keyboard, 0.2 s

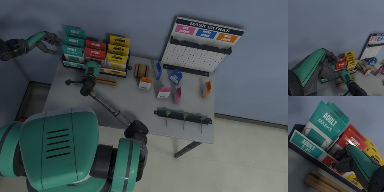R -148 1186 688, 6 85 52, 5 -52 85, 2, tips 15 38 125, 21 55 126, 4 54 126, -13 54 122, -28 57 110. L -265 880 596, 70 71 2, -13 16 -98, 26, tips 15 -26 125, 21 -67 125, 4 -67 125, -13 -68 122, -28 -70 109. Base. Camera 2043, 12 91 40, 99 -13 0

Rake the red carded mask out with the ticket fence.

R> r1 x2 thumb 1 8 -4 index 0 -3 -1 middle 0 -2 -2 ring -1 -1 -1 L> x1
